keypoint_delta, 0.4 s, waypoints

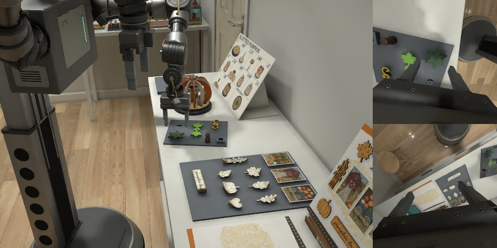R -126 341 877, 0 100 0, 15 0 99, 110. L -57 713 1304, 0 100 0, -99 0 13, 70. Base. Camera 783, -1 48 88, 100 2 0

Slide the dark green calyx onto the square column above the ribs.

R500500501 L496520498501500499501500503 B500500500
